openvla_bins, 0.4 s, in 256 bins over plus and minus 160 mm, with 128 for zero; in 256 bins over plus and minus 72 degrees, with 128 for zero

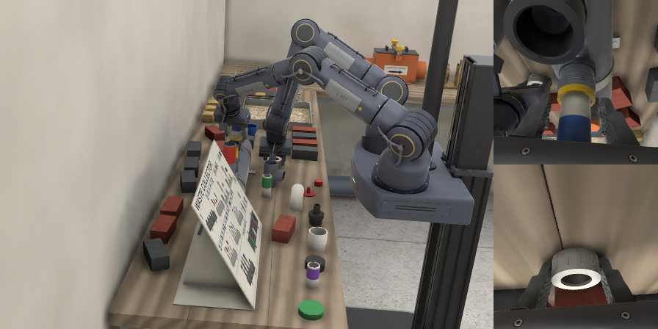R 103 -13 2239, 0 56 83, -100 -7 5, 52. L -35 -104 2065, 14 58 80, -94 -17 29, 55. Base. Camera 859, 5 -92 -38

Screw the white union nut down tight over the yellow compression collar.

129 110 120 128 127 128 96 126 115 114 128 128 128 128 128 128 128
